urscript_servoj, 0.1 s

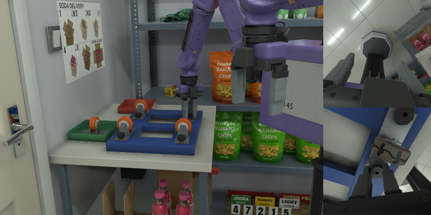R joints 164 10 -72 139 34 -34 -170, 152 -512 58, 0 0 -100, -99 11 0, 25. L joints 143 29 72 112 104 101 -138, 355 46 265, 0 0 -100, 0 -100 0, 94. Torso joints 733. Base. Camera 822 514 447, -45 -85 -28, -88 48 -3
servoj([2.8678, 0.1785, -1.2631, 2.4207, 0.5902, -0.5926, -2.9611]) # right
rq_move(187) # right
servoj([2.4945, 0.5043, 1.2496, 1.9588, 1.8229, 1.7682, -2.4129]) # left
rq_move(0) # left
set_torso([0.733])
set_base([0.000, 0.000, 0.0000])

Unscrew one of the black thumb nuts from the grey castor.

servoj([2.8689, 0.1761, -1.2637, 2.4206, 0.5873, -0.5948, -2.9638]) # right
rq_move(255) # right
